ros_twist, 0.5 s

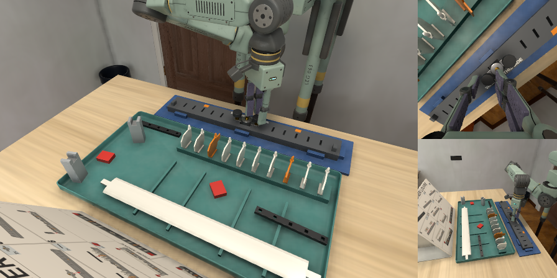R 491 111 65, 0 0 -100, -60 -80 0, 33. Base. Camera 1009 312 468, -61 -42 -67, -55 83 -2

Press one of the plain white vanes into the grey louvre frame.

twist: {linear: {x: 0.138, y: -0.096, z: 0.076}, angular: {x: 0.00, y: 0.00, z: 0.65}}
gripper: {position: 0.023}
cmd_vel: {linear: {x: 0.000, y: 0.000}, angular: {z: 0.000}}
